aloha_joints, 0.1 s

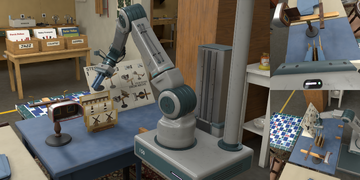R joints 80 35 -25 95 55 77 54, 137 -523 221, 65 5 -76, 0 -100 -7, 16. Torso joints 529. Base. Camera 761 742 644, -54 -78 -30, -82 57 0
[1.393, 0.619, -0.428, 1.653, 0.953, 1.344, 0.947, 0.14, 0.529, 0.000, 0.000, 0.000]

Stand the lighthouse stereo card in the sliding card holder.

[1.500, 0.660, -0.424, 1.666, 0.975, 1.398, 0.820, 0.14, 0.529, 0.000, 0.000, 0.000]
